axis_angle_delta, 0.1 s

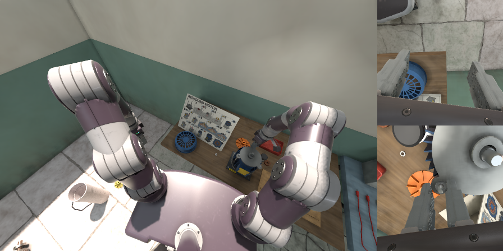R 455 -284 205, 0 0 -100, -68 73 0, 20. L 270 378 297, 0 0 -100, 47 88 0, 80. Base. Camera 12 20 914, 55 16 -82, 27 -96 0

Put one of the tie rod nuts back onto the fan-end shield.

right position: 1.2 0.4 1.4; rotation: 0.17 0.88 -0.45 0.1
left position: -0.1 0.0 0.0
base: 0.0 0.0 0.0
